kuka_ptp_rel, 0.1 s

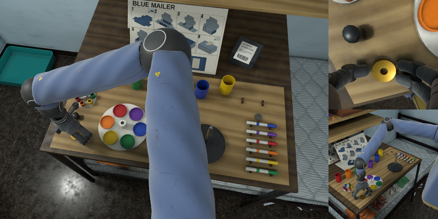R joints 91 0 -115 94 -65 -1 -57, 650 181 794, 0 0 -100, -50 -87 0, 51, tips 0 -38 161, 15 36 163, -15 36 163. Torso joints 739. Base. Camera 268 -207 1797, 44 1 -90, 0 -100 -1

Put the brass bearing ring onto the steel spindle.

PTP_REL {A1 -0.07, A2 -0.06, A3 -0.03, A4 -0.11, A5 0.03, A6 -0.02, A7 -0.03}
GRIP(49.4)
SET_thumb({thumb_x 0.0, thumb_y 0.9, thumb_z -2.5})
SET_index({index_x 0.0, index_y -2.5, index_z -3.2})
SET_middle({middle_x 0.0, middle_y -2.5, middle_z -3.2})
